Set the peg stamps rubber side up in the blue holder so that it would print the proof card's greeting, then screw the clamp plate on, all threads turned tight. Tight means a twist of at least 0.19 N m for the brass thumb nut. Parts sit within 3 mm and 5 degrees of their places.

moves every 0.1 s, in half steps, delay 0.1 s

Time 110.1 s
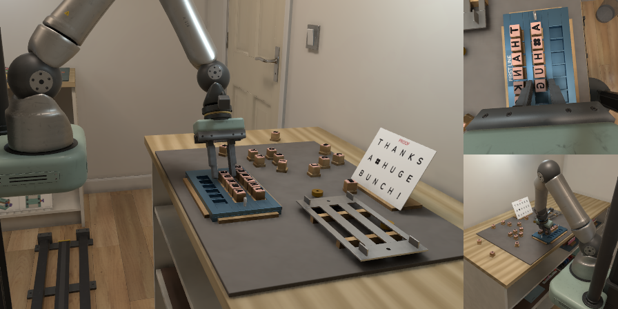C519 R498600498514590460405501469031e440476549

R500478500
R500464500
R502458499
R513468500500494500500
R528486501503484501503
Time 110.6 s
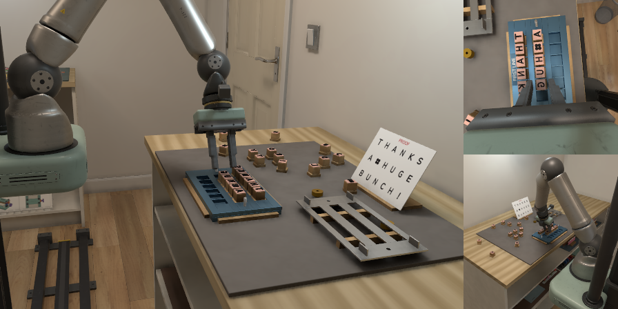C519 R498593498514590460405501469031e435472548

R561498501508466504500
R591500501513450506500
R613502502514438510500
R623502503513432513500
R627504502513428513500
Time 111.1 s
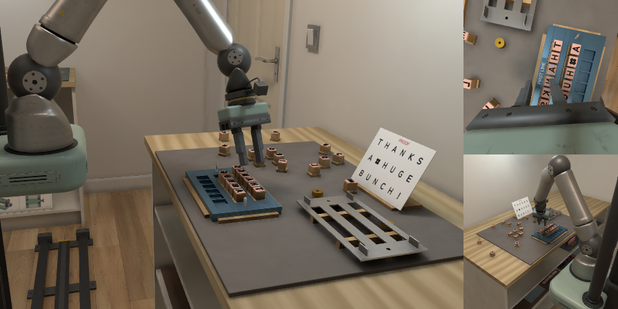C519 R517591499521594473422500437034e442473532

R627506502513426515500
R625506500510426516500
R623508501508428516500
R608508500505436515500
R592506499503446514500
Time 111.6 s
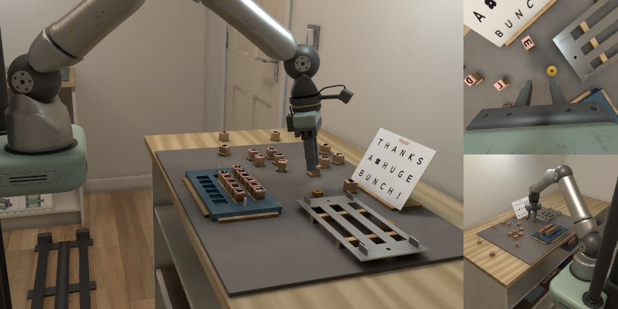C519 R551592499516599496479500402034e462492509

R578504499499454511500
R557506500498466507500
R536504501499480504500
R517500501501490502500
hold
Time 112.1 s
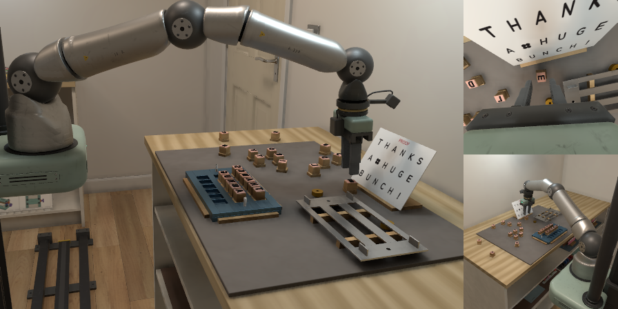C519 R569593499507600501517500401034e477519506

hold
hold
R502512499
R502524499
R502534499
